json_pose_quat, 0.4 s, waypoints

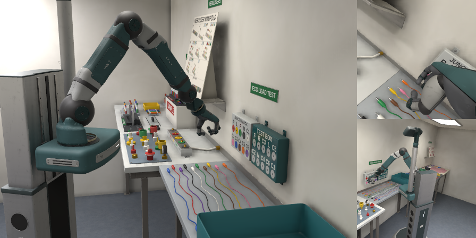R 441 421 158, -10 17 -98, 86 51 0, 11, tips 18 28 106, 18 65 108, 6 44 74. Base. Camera 652 -1091 575, -21 95 -22, 98 22 0
{"arm": {"position": [0.441, 0.421, 0.158], "rotation": [0.087, -0.493, -0.864, -0.048], "gripper": 0.011, "thumb": [0.018, 0.028, 0.106], "index": [0.018, 0.065, 0.108], "middle": [0.006, 0.044, 0.074]}, "base": [0.000, 0.000, 0.000]}

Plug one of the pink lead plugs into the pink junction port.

{"arm": {"position": [0.475, 0.448, 0.055], "rotation": [0.120, -0.542, -0.828, -0.081]}}
